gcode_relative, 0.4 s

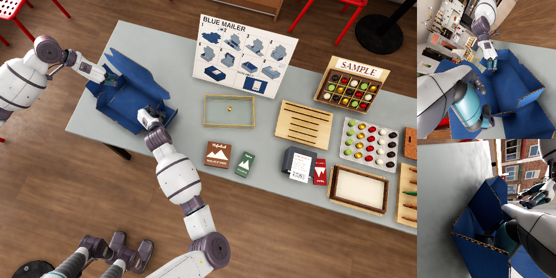R 768 -77 838, 76 -11 -64, 16 99 2, 0, tips 23 47 133, 28 65 136, 9 56 78. L 806 145 945, 37 -9 -92, 16 99 -3, 18, tips 24 -31 132, 26 -83 136, 9 -55 93. Base. Camera 377 -411 1936, 29 6 -96, 29 -96 2

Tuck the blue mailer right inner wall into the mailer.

T1 G91 G1 X-0.9 Y-0.6 Z-2.4 A1.5 B11.0 C-4.4 S0.0
T1 M100 (thumb) -0.8 -1.2 2.3
T2 G91 G1 X40.5 Y-1.8 Z-10.0 A0.0 B-7.2 C-5.9 S17.9
T2 M100 (thumb) 1.1 -0.7 1.0
